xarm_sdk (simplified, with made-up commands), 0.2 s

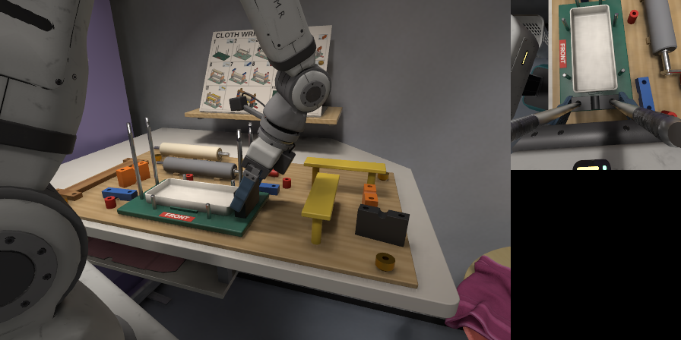R 423 46 57, -15 42 -90, 94 33 0, 85. Camera 41 -282 299, 73 58 -36, 62 -79 -2
arm.set_servo_cartesian([422.6, 46.3, 57.1, -180.0, -26.4, 109.1])
arm.set_gripper_position(654)

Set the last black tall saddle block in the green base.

arm.set_servo_cartesian([422.7, 46.3, 66.4, -180.0, -26.3, 109.1])
